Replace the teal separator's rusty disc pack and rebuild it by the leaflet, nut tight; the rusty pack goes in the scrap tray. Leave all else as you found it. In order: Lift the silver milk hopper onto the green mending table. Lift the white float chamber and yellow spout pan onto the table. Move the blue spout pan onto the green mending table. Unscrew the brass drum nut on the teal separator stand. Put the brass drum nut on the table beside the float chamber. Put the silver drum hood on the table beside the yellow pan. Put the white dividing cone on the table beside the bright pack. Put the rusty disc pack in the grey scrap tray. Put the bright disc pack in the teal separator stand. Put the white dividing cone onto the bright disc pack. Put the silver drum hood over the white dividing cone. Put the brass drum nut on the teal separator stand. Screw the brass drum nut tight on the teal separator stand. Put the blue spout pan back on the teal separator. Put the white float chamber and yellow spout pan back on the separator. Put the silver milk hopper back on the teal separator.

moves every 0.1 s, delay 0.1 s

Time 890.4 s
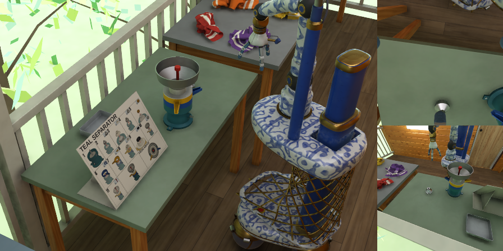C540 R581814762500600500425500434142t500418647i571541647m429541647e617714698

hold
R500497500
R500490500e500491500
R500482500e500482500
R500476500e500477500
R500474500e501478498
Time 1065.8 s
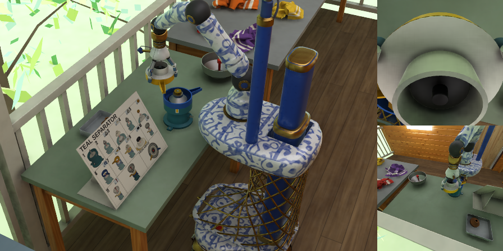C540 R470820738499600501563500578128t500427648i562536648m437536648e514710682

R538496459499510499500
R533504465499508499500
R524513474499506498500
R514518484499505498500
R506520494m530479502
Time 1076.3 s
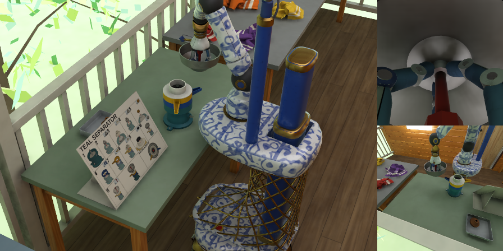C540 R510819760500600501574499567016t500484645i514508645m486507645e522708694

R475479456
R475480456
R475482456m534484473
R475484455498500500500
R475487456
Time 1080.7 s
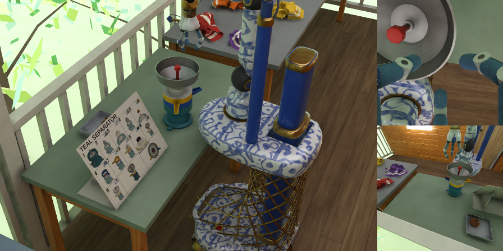C540 R499780735500600500574500567052t500466646i530517646m471517646e560699684

hold
hold
hold
hold
hold
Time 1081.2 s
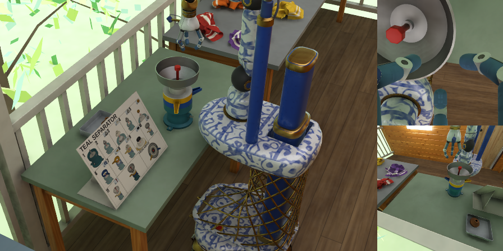C540 R499780735500600500574500567052t500466646i530517646m471517646e559699684

hold
hold
hold
hold
hold
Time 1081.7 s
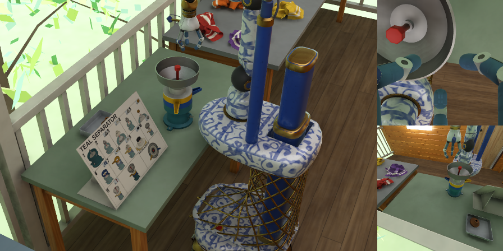C540 R499780735500600500574500567052t500466646i530517646m471517646e559699684

done
